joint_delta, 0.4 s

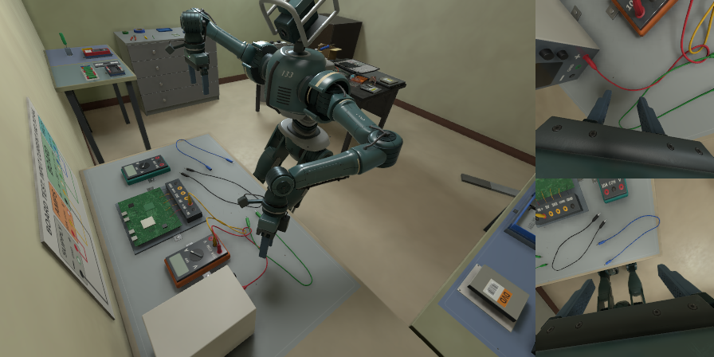R joints 124 36 -96 104 -60 97 -112, 396 -129 325, 0 0 -100, 0 -100 0, 110. L joints 92 75 -101 94 -106 71 148, 489 485 96, 26 18 -95, -77 -55 -31, 46. Torso joints 366. Base. Camera 745 795 709, -46 -59 -66, -82 57 6

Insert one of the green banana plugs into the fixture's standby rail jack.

L511430406444414668350500 B500500500
